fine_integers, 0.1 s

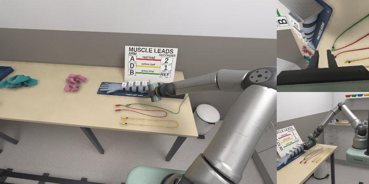R 555 177 109, 30 71 -64, -69 -30 -66, 23. Base. Head 6 47. Camera 12 159 717, 68 7 -73, 10 -99 0
55476,17675,10856,-20157,10236,728,2276,0,0,0,1016,8205

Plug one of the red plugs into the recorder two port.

55125,20212,10467,-19987,11039,2389,2276,1,23,0,1012,8206
